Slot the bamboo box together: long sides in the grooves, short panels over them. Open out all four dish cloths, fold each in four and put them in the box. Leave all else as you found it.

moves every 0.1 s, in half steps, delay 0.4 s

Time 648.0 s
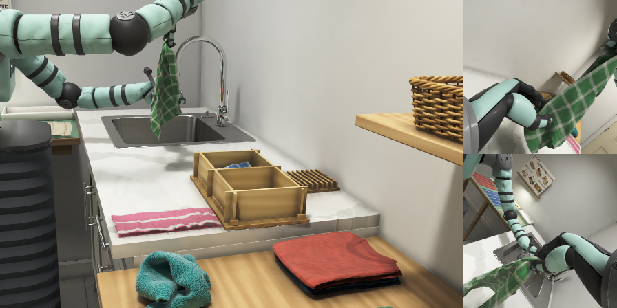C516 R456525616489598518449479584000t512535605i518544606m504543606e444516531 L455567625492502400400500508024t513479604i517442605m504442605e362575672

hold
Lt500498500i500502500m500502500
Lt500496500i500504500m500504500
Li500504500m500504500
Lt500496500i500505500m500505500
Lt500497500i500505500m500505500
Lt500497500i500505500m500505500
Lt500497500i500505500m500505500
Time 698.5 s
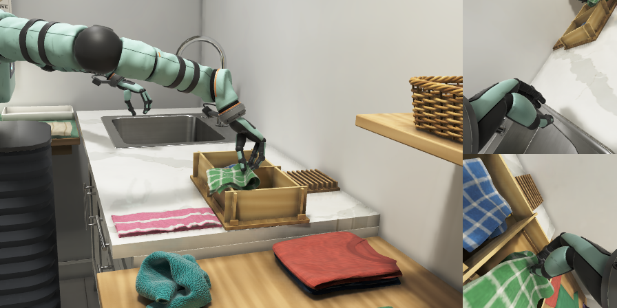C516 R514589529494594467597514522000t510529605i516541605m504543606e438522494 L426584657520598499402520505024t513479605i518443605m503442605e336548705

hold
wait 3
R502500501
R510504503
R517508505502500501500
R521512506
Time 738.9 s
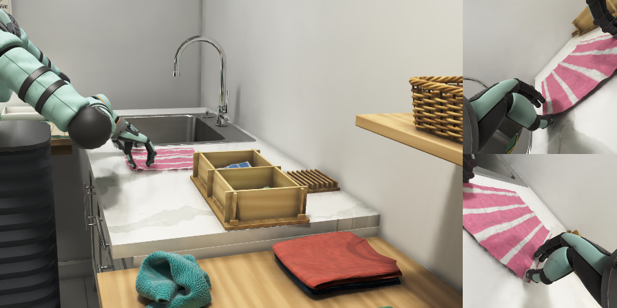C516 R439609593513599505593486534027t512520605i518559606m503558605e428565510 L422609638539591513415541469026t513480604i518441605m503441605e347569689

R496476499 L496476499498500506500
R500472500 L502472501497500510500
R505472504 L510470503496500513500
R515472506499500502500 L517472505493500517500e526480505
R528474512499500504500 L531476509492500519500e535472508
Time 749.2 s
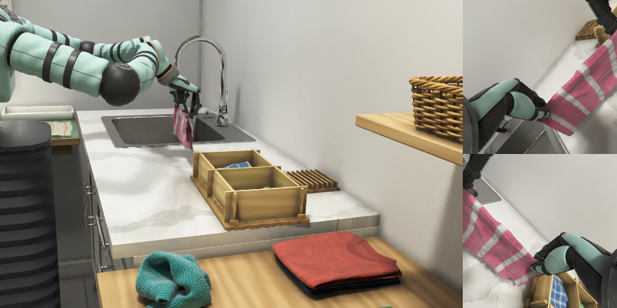C516 R473575606511599503595489528000t512532606i517543606m503543606e440543523 L461575649510599502404510475000t513468606i517456606m504457606e375542689

R499526502503500488500 L499524502503500488500
R485522495503500488500 L484522497503500488500
R469518491503500490500 L469520491503500490500e474518509
R462518487502500492500 L462518489503500490500
R460518486503500490500 L460518488503500490500
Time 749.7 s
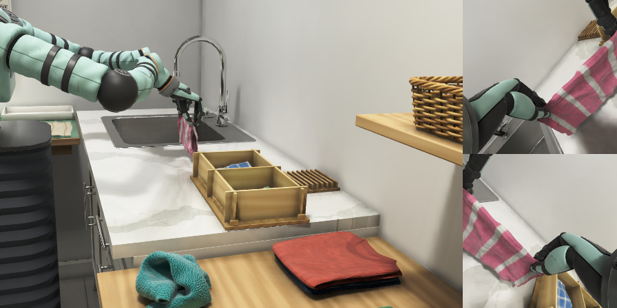C516 R475582607520598506594480527000t512532606i517543606m503543606e439547523 L463582650519598504405520476000t513468606i517456606m504457606e373548688

R460520488503500490500 L462520489502500492500
R462522489503500490500 L464522489503500490500
R464526489503500490500 L464526489503500490500
R464530489503500490500 L464530489503500490500
R464530489503500488500 L464530487503500488500
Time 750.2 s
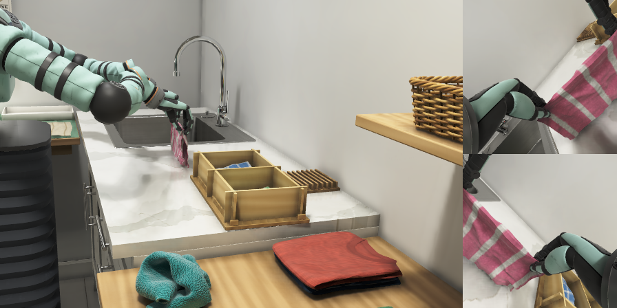C516 R466588605529596508592470527000t512532606i517543606m503543606e436554520 L454588648528596507407529476000t513468606i517456606m504458606e365554690

R464530489503500488500e484524491 L464530487503500488500e469526499
R466530488503500488500e485522494 L464530489503500488500e470524497
R466532488503500488500e481526492 L464532489503500488500e468526495
R464532489503500490500e479528494 L464532487503500488500
R464530489503500490500e478526496 L465530490503500488500
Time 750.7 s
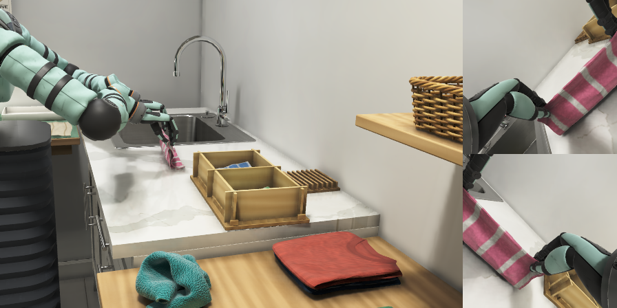C516 R457597602538592511588460526000t512532606i517543606m503543606e430563517 L445597645538592509411539477000t513468606i517456606m504458606e355563690

R469526491503500490500 L467526490503500490500
R474522490503500490500 L474522490502500492500
R478518491502500492500 L478518491502500492500
R483514495502500494500 L481514494502500494500
R487510496504500495500 L487508496502500494500
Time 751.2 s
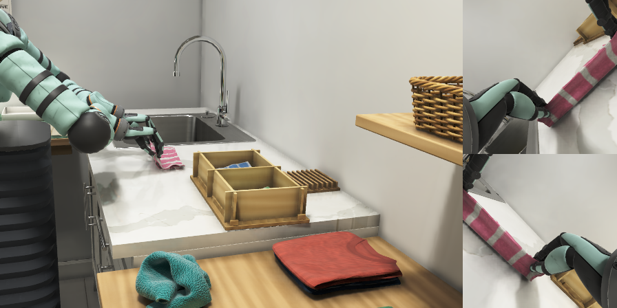C516 R448605600547587514584451524000t512532606i517543606m503543606e425570516 L436605643547587512415549478000t513468606i517456606m504458606e346569689

R491504495 L490506497
R495502496501500498500 L495502496
hold
hold
L498496499
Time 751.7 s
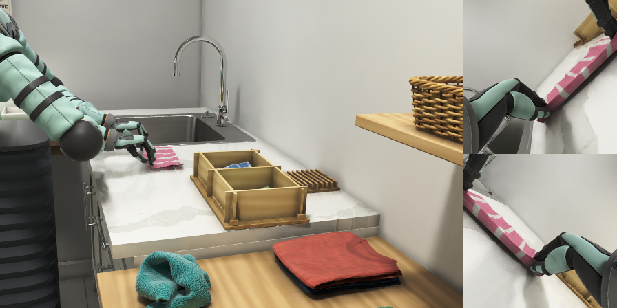C516 R444609599552584516581446523000t512532606i517543606m503543606e421574515 L431610642552584513418554479000t513468606i517456606m504458606e341573688

Rm500495498 Lt501485495
Rt501508497i500495498m500500499 Lt501491497i500504499m500500499
R496496499t501497499i501507500m500508500 Lt500503499i500494500m500491500
Rt501490499i500515501m501515500 Lt500510499i500488500m500489499
Rt501488499i500517500 Lt500512499i500486499m500487500
Ri500510500
Rt500496500i500503499 Li500495500
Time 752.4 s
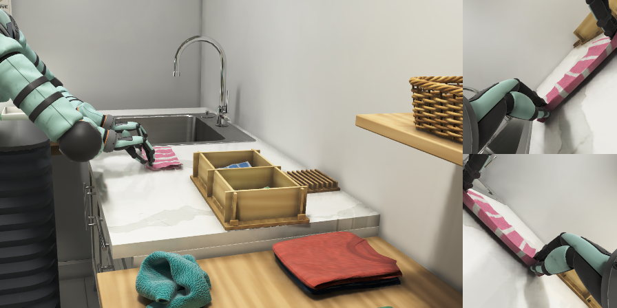C516 R444610599552584515581445523000t512532605i518544606m503545605e421574515 L431610642552584513418554479000t513468605i518456606m504455606e341573687

hold
Rt500498501i500499500
L496496499
R497496497499500502500t499497500 L496494499499500502500t500503501
R495492496498500508500 L494492498498500508500
R490488497496500513500 L491488495496500513500t500501500
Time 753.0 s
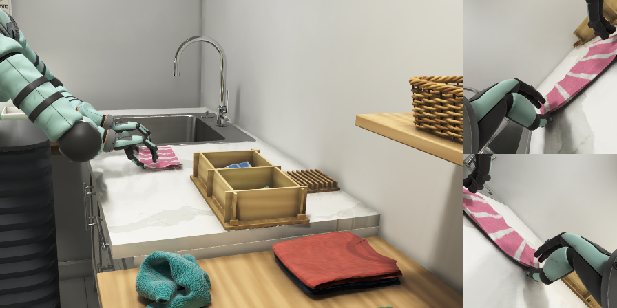C516 R443610599552584515581446523023t513522604i518558605m504558606e421574515 L431609642552584513418554479023t513478604i518442606m504442606e341573687

R488486497495500517500t500499500e504496499 L487486494495500517500t500499500
R488484497494500519500t500501500e506494500 L489484495494500519500
R490484497492500521500e504496499 L492484498496500522500
R495484496493500525500e504496501 L494484498495500524500e522480509
R497484497492500527500e505494504 L496486499492500527500
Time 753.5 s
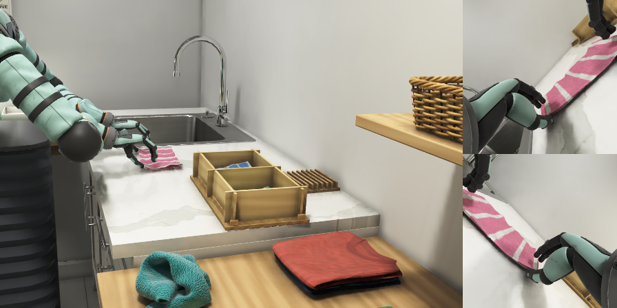C516 R442608598546588514585452524026t512520604i518557606m504558606e421573514 L430608641546588511414547478025t512480605i518442606m504442606e342572689

R498484499492500527500e507494506 L499484498492500527500
R498486499492500527500e506494508 L499482498492500527500
R499486498493500525500 L499484498492500527500
R499486498494500519500 L498488499496500522500
R498488499494500513500 L498490499495500515500
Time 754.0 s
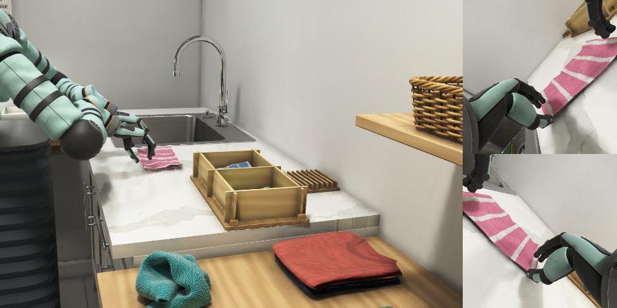C516 R440605598524597507593475527025t512521604i518557606m504558606e423572515 L427605641525597506406525476024t513479605i518442606m504442606e347567691

R498492499498500508500
L498496499499500502500
hold
hold
R500496500500494500500t500495500i500505500m500505500 L499494502
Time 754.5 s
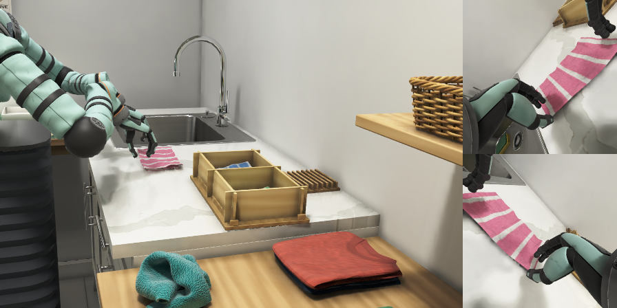C516 R439602597506600502596494528025t512521604i518557606m504558606e423571516 L427602640505600500403505476024t513479605i518442606m504442606e352564691

R503496503500486500500t500490500i500510500m500510500 L499490504501502498500
R505494506499478502500 L498486508501504498500
R507492506498474501500 L497484510501504498500
R508492507499472502500 L497484510501506496500
R506494508499470502500 L495484509501506496500
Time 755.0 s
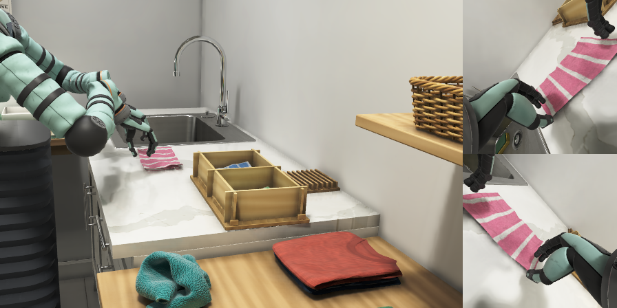C516 R440602598505600502594495533033t512517604i518562606m504562606e425570515 L427602641505600500403505476024t513479605i518442606m504442606e352563692

R506492508499470502500 L497484512501504498500
R507492506499470502500 L497482512501504498500
R508490509499470502500e518470489 L497482512501504496500
R508492509499470502500e517470492 L497484512501506496500
R505494512500470500500e514478496 L497484512501506498500
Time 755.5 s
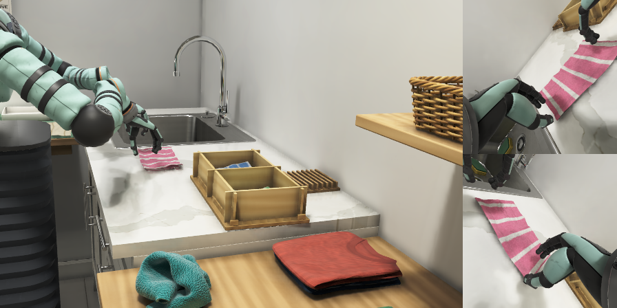C516 R442601600503600501582497557044t512511604i518567606m504568606e430563512 L427598644508600501402508481024t513479605i518442606m504442606e350560695

R502496515500470500500 L497482512501506496500
R501498517499470502500 L497482510499508496500
R501498517500470500500 L499482512501508496500
R501500517502470501500 L499484512501508496500
R499500516502470501500 L497484512499508496500
